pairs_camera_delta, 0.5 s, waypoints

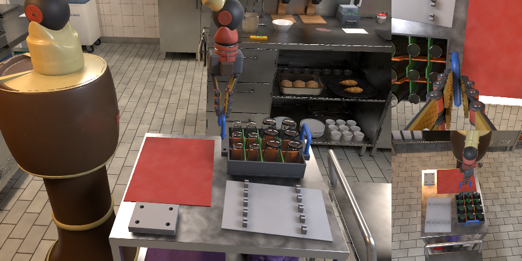R 80 -64 1027, -1 85 53, -100 2 -5, 11. Base. Camera 699, 0 -84 -54

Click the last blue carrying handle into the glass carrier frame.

position x=+16 y=+21 z=+43 rotation rx=+0.6 ry=+6.5 rz=+3.7 grip=-11 | base forward=+0 left=+0 turn_left=+0.0
